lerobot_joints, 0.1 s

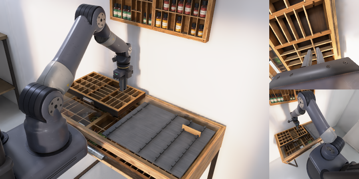R joints -10 60 65 0 55 -80, 612 96 64, 0 0 -100, 100 -1 0, 17. Torso joints 506. Base. Camera -343 -670 780, 70 50 -51, 60 -80 3
{"j1.pos": -9.9, "j2.pos": 59.8, "j3.pos": 65.0, "j4.pos": -0.1, "j5.pos": 55.0, "j6.pos": -79.8, "grip.pos": 15, "t1.pos": 505.8, "forward.pos": 0.0, "left.pos": 0.0, "turn_left.pos": 0.0}

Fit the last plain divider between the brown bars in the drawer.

{"j1.pos": -4.4, "j2.pos": 58.2, "j3.pos": 68.3, "j4.pos": -0.2, "j5.pos": 53.3, "j6.pos": -85.1, "grip.pos": 15, "t1.pos": 505.8, "forward.pos": 0.0, "left.pos": 0.0, "turn_left.pos": 0.0}
